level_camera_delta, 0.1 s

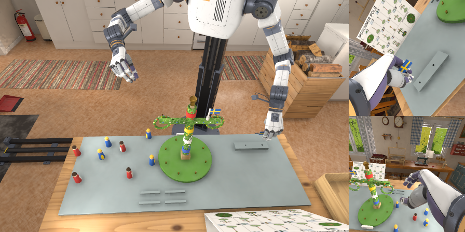R -150 496 692, 54 74 -39, -19 -34 -92, 36, tips 15 21 125, 24 72 125, 7 72 126, -10 40 66, -21 39 59. L 489 773 615, 12 99 -4, 28 0 96, 5, tips 16 -36 125, 24 -56 125, 6 -57 126, -10 -41 60, -21 -39 55. Base. Camera 891, 3 72 69, 100 -4 0

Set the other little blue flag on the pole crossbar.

R500500500500500500499t500500500i500500500m500500500r500500500l500501499 L483467489500502501495t500492498i499502499m500504498r499499498l500499499 B500500500
